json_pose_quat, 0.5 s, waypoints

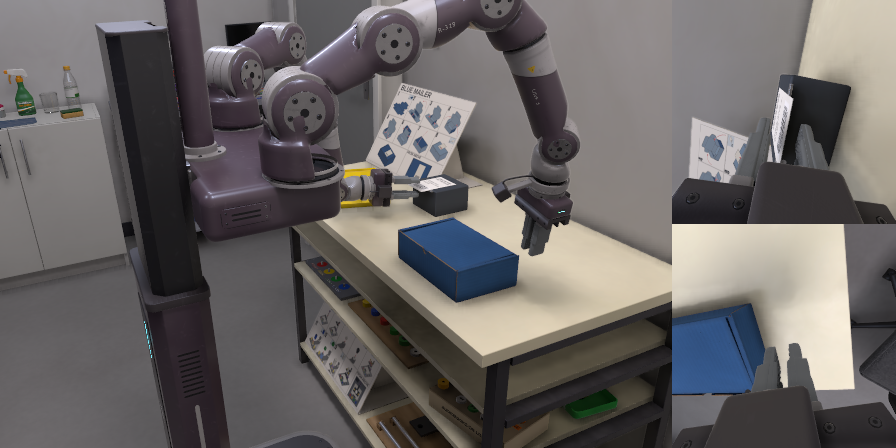R 497 -242 141, 5 20 -98, -4 -98 -21, 12. L 571 308 76, 97 -21 -10, -10 0 -99, 30. Base. Camera -246 -1017 635, 37 84 -39, 91 -41 -4
{"right": {"position": [0.497, -0.242, 0.141], "rotation": [0.103, -0.994, 0.023, -0.024], "gripper": 0.012}, "left": {"position": [0.571, 0.308, 0.076], "rotation": [0.415, -0.472, 0.572, -0.527], "gripper": 0.030}, "base": [0.000, 0.000, 0.000]}

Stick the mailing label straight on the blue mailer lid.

{"right": {"rotation": [0.103, -0.994, 0.023, -0.025]}, "left": {"position": [0.571, 0.308, 0.078], "rotation": [0.415, -0.475, 0.573, -0.524], "gripper": 0.000}}
